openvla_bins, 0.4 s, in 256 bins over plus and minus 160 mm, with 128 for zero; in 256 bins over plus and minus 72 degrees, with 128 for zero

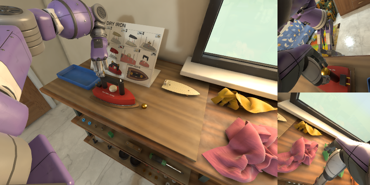R 382 142 200, 0 73 68, 65 -52 55, 96, tips 15 -12 123, 21 106 124, 4 106 125, -13 107 122. L -167 -92 552, 1 73 68, -16 -67 72, 24, tips 15 -26 124, 24 -66 125, 7 -66 125, -10 -41 66. Base. Head 41 43. Camera 458, 0 -73 -68

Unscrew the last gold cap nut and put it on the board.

128 128 128 128 128 128 255 128 128 128 128 128 128 128 128 128 128 128 128 128 128 128 128 128 128 12 128 128 128 128 135 128 128 131 128 128 128 128 128 128 128 128 128
